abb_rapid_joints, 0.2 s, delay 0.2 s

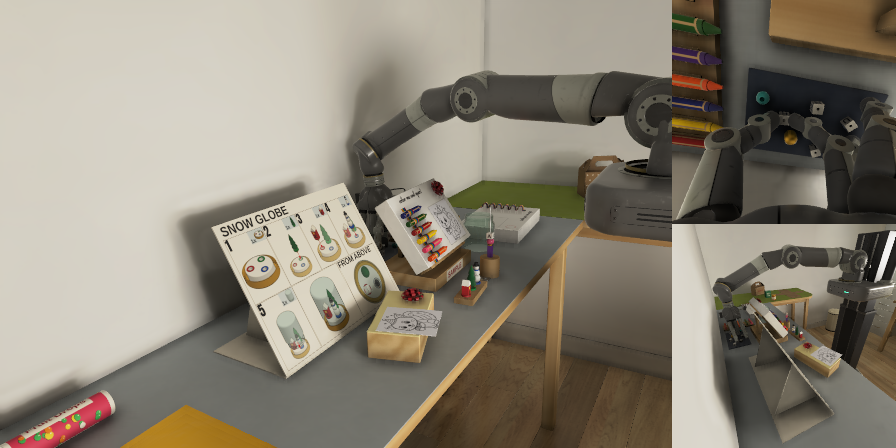R joints 12 80 -7 38 -17 80 -135, 766 -191 30, -9 -1 -100, -11 99 0, 10, tips 0 -18 176, 30 105 171, 0 16 178, -30 104 173. Torso joints 835. Camera 4 1113 518, 56 -79 -27, -82 -56 -6
MoveAbsJ [12.2,79.7,-6.8,37.9,-17.3,79.8,-134.8], vmax, fine, tool0;
g_MoveTo 9.8;
Set_thumb [0.0,-17.6,175.6];
Set_index [30.3,105.3,171.3];
Set_middle [0.0,15.6,177.5];
Set_ring [-30.3,103.9,172.9];
Set_torso [835.0];

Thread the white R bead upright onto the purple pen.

MoveAbsJ [11.0,72.8,-9.4,43.6,-15.5,81.5,-136.2], vmax, fine, tool0;
g_MoveTo 0.0;
Set_thumb [0.0,-9.0,172.6];
Set_index [30.3,99.3,175.0];
Set_middle [0.0,1.7,172.3];
Set_ring [-30.3,109.3,169.0];
